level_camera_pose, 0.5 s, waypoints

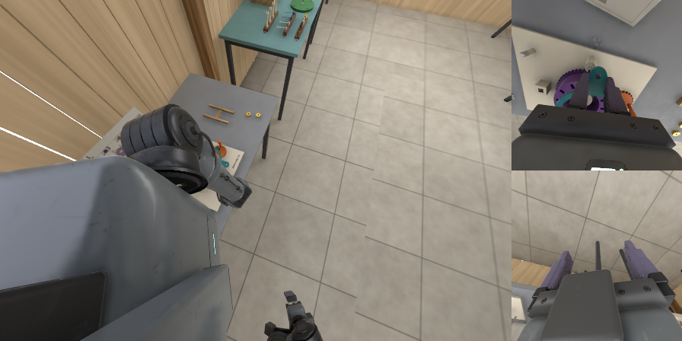R 127 735 -235, 0 100 0, 17 0 -98, 94. L -331 746 387, 1 100 -1, 28 0 96, 28. Base. Head 80 68. Camera 857, 0 93 37, 100 0 0
R532684191500600500517500402094 L417687347501600499528500596028 B500500500 E500500

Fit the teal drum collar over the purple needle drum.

R532684192500600500517500402094 L417689343500600500536500593000
